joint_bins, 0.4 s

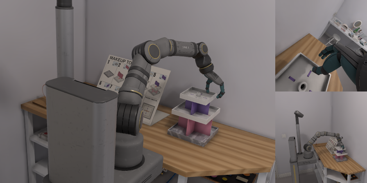R joints -23 42 -44 67 2 63 85, 604 -98 233, 22 15 -96, 2 -99 -15, 40, tips 13 13 104, 18 66 105, 4 66 105. Torso joints 568. Base. Camera -735 -556 736, 78 51 -36, 56 -82 6

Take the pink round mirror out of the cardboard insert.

85 90 120 165 102 127 124 128 128 128 128 128 128 128 128 128 128 128 128 128 128
